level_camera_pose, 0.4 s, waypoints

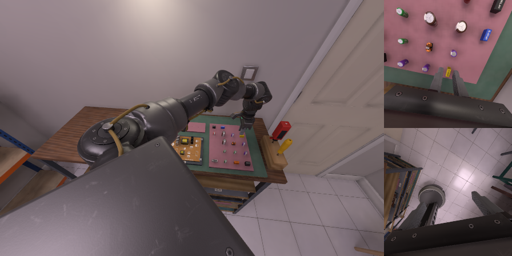R 585 299 -203, 0 100 0, 59 0 -81, 110. L 306 603 544, 0 100 -1, 10 1 99, 23. Base. Head 54 47. Camera 684, 0 73 69, 100 0 0
R646575199500600500559500419110 L576651386500600499510501599023 B500500500 E500500

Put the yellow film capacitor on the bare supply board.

L582656387500600500511500599023 E499500
